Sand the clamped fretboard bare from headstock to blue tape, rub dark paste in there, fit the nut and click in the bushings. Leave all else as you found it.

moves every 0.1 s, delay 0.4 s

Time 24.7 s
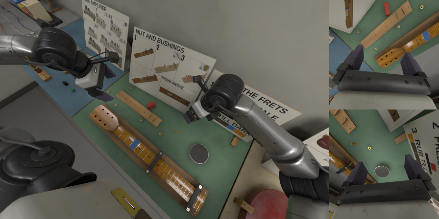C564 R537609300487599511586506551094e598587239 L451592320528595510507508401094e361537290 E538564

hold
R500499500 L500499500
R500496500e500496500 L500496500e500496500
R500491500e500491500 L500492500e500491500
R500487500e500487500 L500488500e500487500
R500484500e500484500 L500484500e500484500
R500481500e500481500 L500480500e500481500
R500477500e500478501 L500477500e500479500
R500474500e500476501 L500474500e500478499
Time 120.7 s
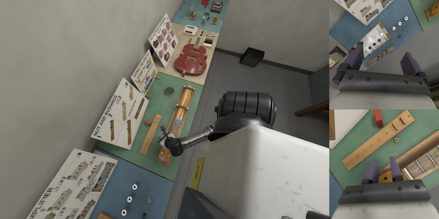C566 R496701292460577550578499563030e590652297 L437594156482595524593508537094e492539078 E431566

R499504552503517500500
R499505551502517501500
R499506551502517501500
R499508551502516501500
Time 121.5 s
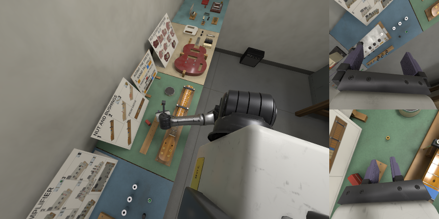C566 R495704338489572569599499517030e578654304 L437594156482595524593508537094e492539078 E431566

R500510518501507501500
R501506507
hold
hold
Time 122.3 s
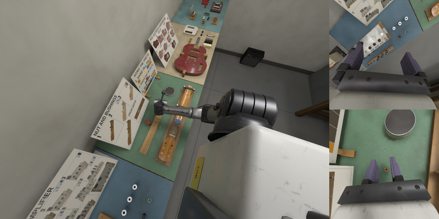C566 R494712361507570572600500490030e567656308 L437594156482595524593508537094e492539078 E431566

R500509501
R499514501
R500517500
R500514499
R500508500
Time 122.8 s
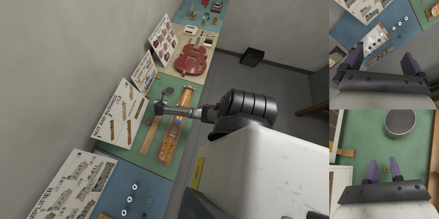C566 R494713361507569572600500490030e567656308 L437594156482595524593508537094e492539078 E431566

hold
hold
R500500500500500500476
hold
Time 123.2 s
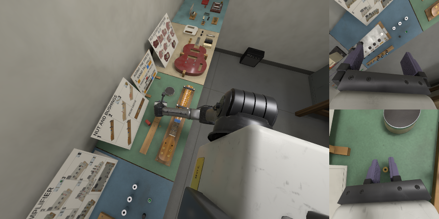C566 R494719361507570572600500491024e564656307 L437594156482595524593508537094e492539078 E431566

hold
hold
hold
hold
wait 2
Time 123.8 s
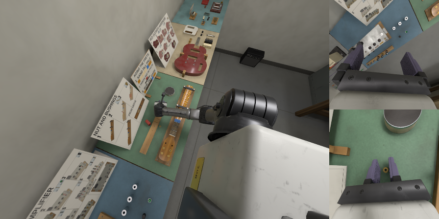C566 R494719361507569572600500491015e564657307 L437594156482595524593508537094e492539078 E431566

R500496500e501501497
R501491499500499500500
R501483492500495500500
R502477484500490500500
R505476473500485500500
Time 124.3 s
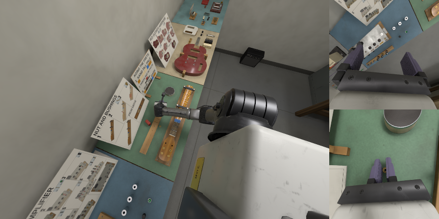C566 R494719361507569572600500491013e564657307 L437594156482595524593508537094e492539078 E431566

R507478463500482500500
R508482458500481500500
R508486456500481500500
R508489455500481500500
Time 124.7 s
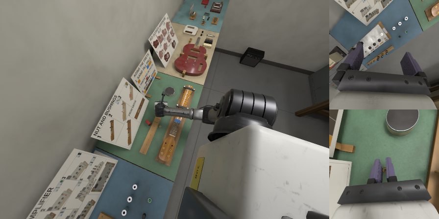C566 R495712358501570572600500498013e570655307 L437594156482595524593508537094e492539078 E431566

R508492454500482500500
R508494454500482500500
R508495454500481500500
R508497454500481500500
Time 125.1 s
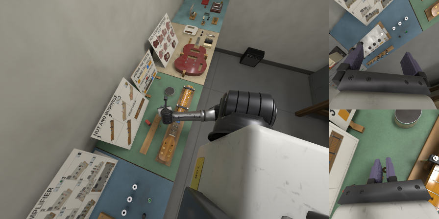C566 R498703338479570569596500529013e589649307 L437594156482595524593508537094e492539078 E431566

R508498453500481500500e517491494
R508499453500482500500
R509500453500482500500
R509502453500481500500
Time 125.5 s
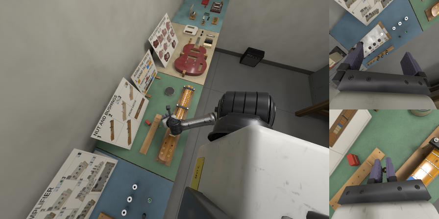C566 R502701318461569560584500555013e598644306 L437594156482595524593508537094e492539078 E431566

R510504453500481500500
R509506454499482500500
R508508457499483500500
R506510466500485500500
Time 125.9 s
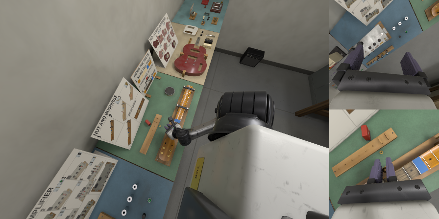C566 R506700300448569549568500573013e603642304 L437594156482595524593508537094e492539078 E431566

R505510477500488500500
R502509488500493500500
R501507496500497500500
hold
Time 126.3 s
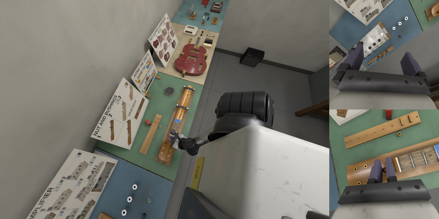C566 R510703278435570531544500590013e605641302 L437594156482595524593508537094e492539078 E431566

hold
hold
hold
R499501500
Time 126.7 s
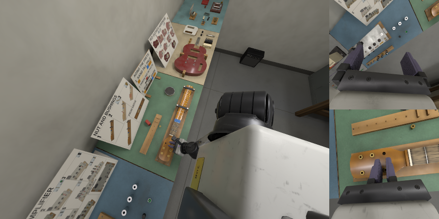C566 R511707273433569526535500594013e605641302 L437594156482595524593508537094e492539078 E431566

R499502501
R499503500
R500504500
R500504500
R500504500
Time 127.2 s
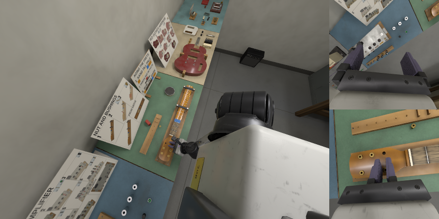C566 R511707273433569526535500594013e605641302 L437594156482595524593508537094e492539078 E431566

R500503500
hold
hold
R500500500500500500510
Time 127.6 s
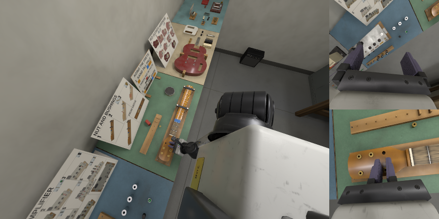C566 R511709274433569525535500594013e604642302 L437594156482595524593508537094e492539078 E431566

R500500500500500500508
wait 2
R500499500
R500497500
R501494500500500500479
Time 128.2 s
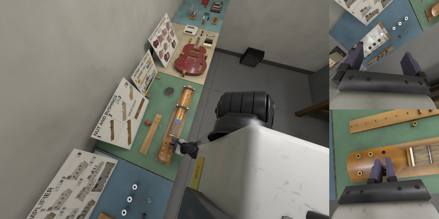C566 R511709274433569525535500594013e604642302 L437594156482595524593508537094e492539078 E431566

R501495500
R501497500
hold
R500500500
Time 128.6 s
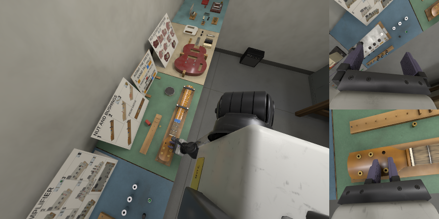C566 R511708274433569525535500594017e604641302 L437594156482595524593508537094e492539078 E431566

R500502500
R500504500
R501506500
R501508500
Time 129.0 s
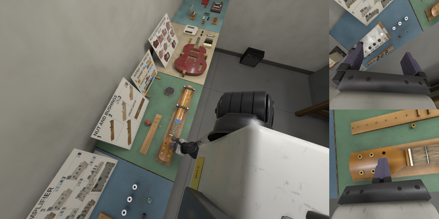C566 R511707274433569526535500594000e605641302 L437594156482595524593508537094e492539078 E431566

R502509500
R503511500
R503512500
R503513500
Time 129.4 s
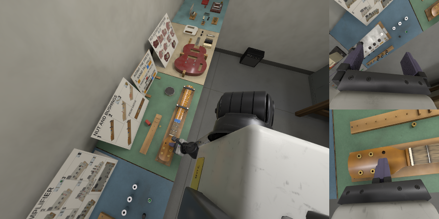C566 R511709273433569525535500594000e604641302 L437594156482595524593508537094e492539078 E431566

hold
hold
R503509500
R502505500499500498530
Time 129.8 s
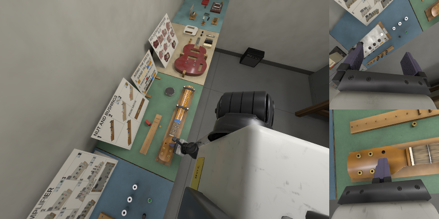C566 R511709273432568525535500594000e605641301 L437594156482595524593508537094e492539078 E431566

R500495501
R497486504500499498500
R489479516500496498500
R481480529499493497500
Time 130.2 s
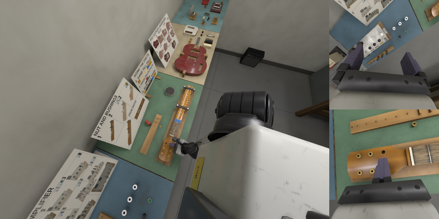C566 R511709273432568525535501594000e605641301 L437594156482595524593508537094e492539078 E431566

R475489539499492497500
R474498543499492497500
R473506544500492497500
R473511544500492497500
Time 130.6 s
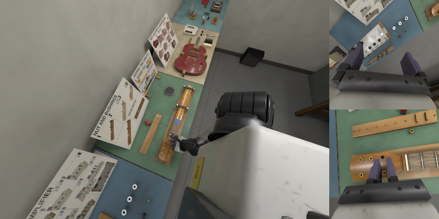C565 R508697280433570523533500594020e604634307 L434588159483595524593508535094e488533081 E431566

R476517540499492497500
R480520535499493497500
R486519524499495498500
R492515513500497499500
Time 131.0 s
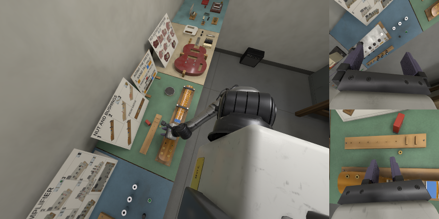C566 R495704299434574512518500598030e589634330 L437594156482595524593508537094e492539078 E431566

R497509504500498499500
R499503501
hold
hold
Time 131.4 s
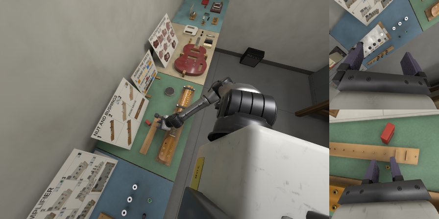C566 R489712310435576507510500599030e581633337 L437594156482595524593508537094e492539078 E431566

R501504499500500499494
R501509499500500498500
R500514499500501498500
R500517500500501498500
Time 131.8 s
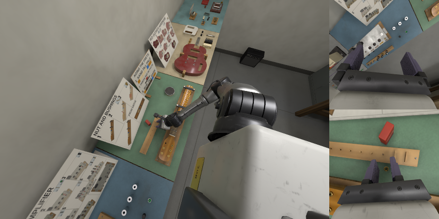C566 R488712310436577506509500600030e580633337 L437594156482595524593508537094e492539078 E431566

R501514500
R501508500
hold
R500501500
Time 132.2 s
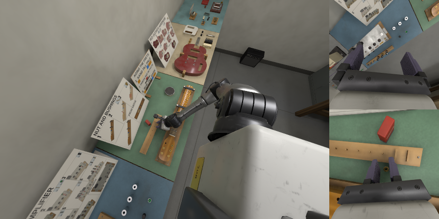C566 R488717310438578506510500599024e579635336 L437594156482595524593508537094e492539078 E431566

R500500500500500500476
R500500500
hold
hold
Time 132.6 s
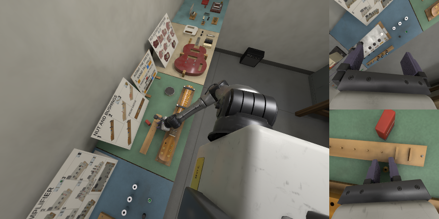C566 R489720310438579506510500599024e578637335 L437594156482595524593508537094e492539078 E431566

hold
hold
hold
hold
R500497500
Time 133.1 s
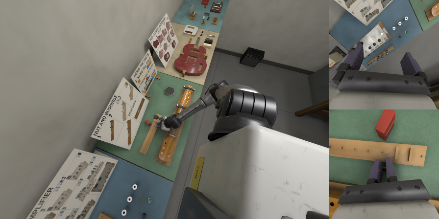C566 R489720310438579506510500599014e578637335 L437594156482595524593508537094e492539078 E431566

R500491499
R501482497e505493506
R503474491e508490507
R507469479e510492503
R510469468e512497497
R513477459e513505488
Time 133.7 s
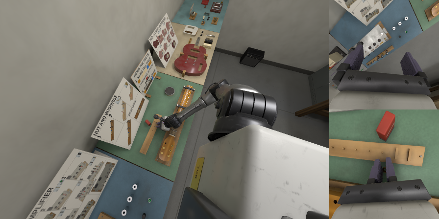C566 R489717310438579506510500599013e578636336 L437594156482595524593508537094e492539078 E431566

R515486454e512512479
R515496453e512516473
R513504457e510517471
R509509469e507514476
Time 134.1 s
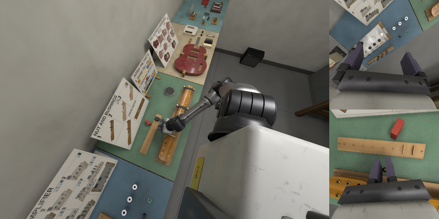C566 R493703297439579506510500599013e584634335 L437594156482595524593508537094e492539078 E431566

R506512480e504510483
R504510491e502506490
R501507497e501503496
R500503500e500501499
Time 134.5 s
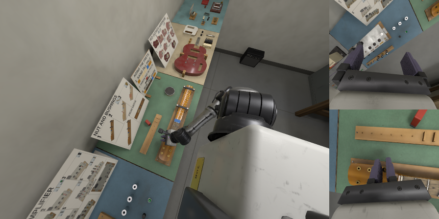C566 R499704279438578507510500599013e588640324 L437594156482595524593508537094e492539078 E431566

hold
hold
hold
hold
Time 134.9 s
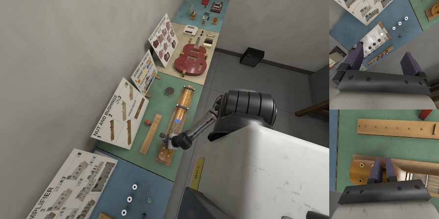C566 R500707277438579506510500599013e589642321 L437594156482595524593508537094e492539078 E431566

R499502501
R499504501500499500500
R500504500
R500504500
R500504500
R500504500
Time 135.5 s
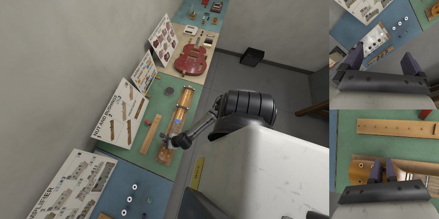C566 R500708277438579506510500599013e588642321 L437594156482595524593508537094e492539078 E431566

hold
hold
hold
R500500500500500500510
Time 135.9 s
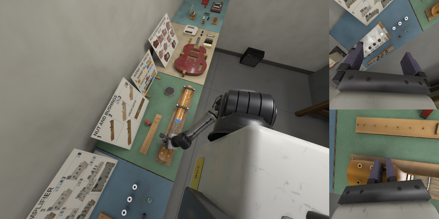C566 R500710277438579506509500600013e588642321 L437594156482595524593508537094e492539078 E431566

R500500500500500500508
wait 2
R500498500
R499495500
R499495500500500499479
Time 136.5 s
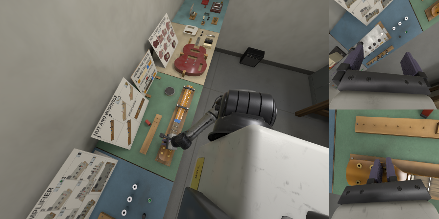C566 R500710277438579506509500600018e588642321 L437594156482595524593508537094e492539078 E431566

R499496500
hold
hold
R500501500
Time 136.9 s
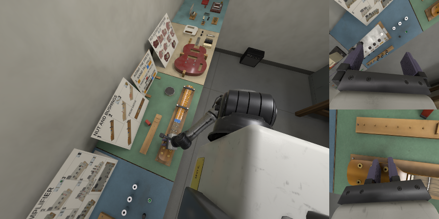C566 R500709277438579506509500600021e588642321 L437594156482595524593508537094e492539078 E431566

R500503500
R501505500
R502507500
R502508500
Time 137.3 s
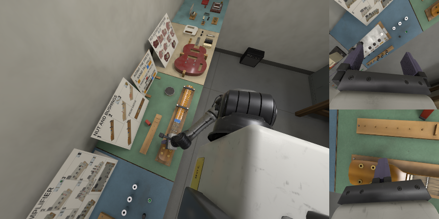C566 R499708277439579506509500600000e588642321 L437594156482595524593508537094e492539078 E431566

R503510500500500500500
R503511499
R503513499
R504514499
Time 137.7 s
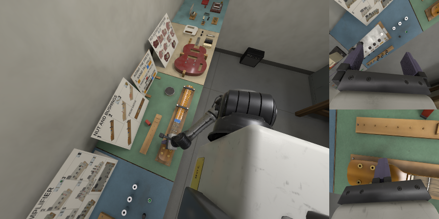C566 R499709277439579506509500600000e588642321 L437594156482595524593508537094e492539078 E431566

hold
hold
R503510499
R502506500500500498540
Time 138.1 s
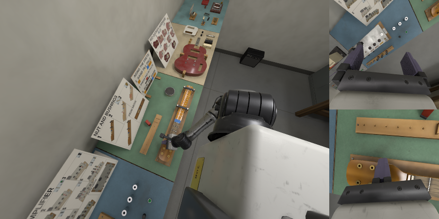C566 R500710277437578506509500600000e588643320 L437594156482595524593508537094e492539078 E431566

R501497500500500498540
R500487500500500499540
R501473500500500502540
R503463499500500504540
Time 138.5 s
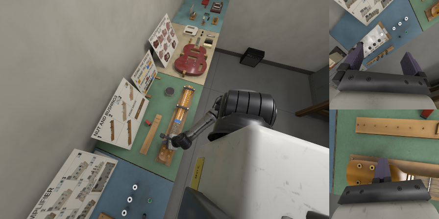C566 R500710277438578506509500600000e588642321 L437594156482595524593508537094e492539078 E431566

R510458499501500505540e517485506
R515457499501500506540
R524462498501500508540
R529470498501501508540
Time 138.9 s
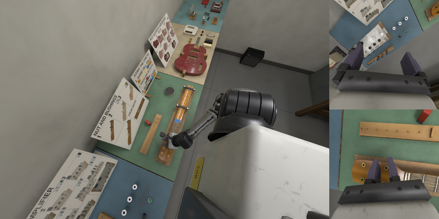C566 R501699277436577506509500600031e590639324 L437594156482595524593508537094e492539078 E431566

R526485497500501506537
R517497498500500505500
R508501499
hold
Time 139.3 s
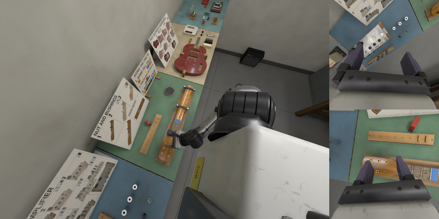C566 R510683276429570507510500600067e601630327 L437594156482595524593508537094e492539078 E431566

hold
hold
hold
hold
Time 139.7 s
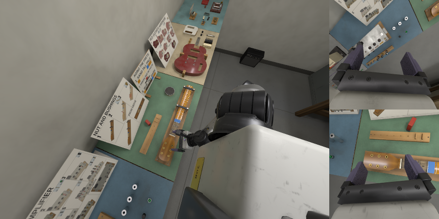C566 R515682276426567507510500600094e605626326 L437594156482595524593508537094e492539078 E431566

hold
hold
hold
hold
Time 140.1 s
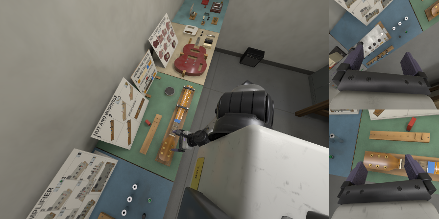C566 R515682276426567507510500600094e605626326 L437594156482595524593508537094e492539078 E431566

hold
hold
hold
hold
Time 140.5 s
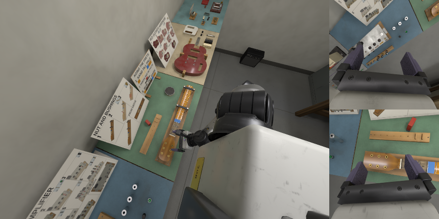C566 R515682276426567507510500600094e605626326 L437594156482595524593508537094e492539078 E431566

done
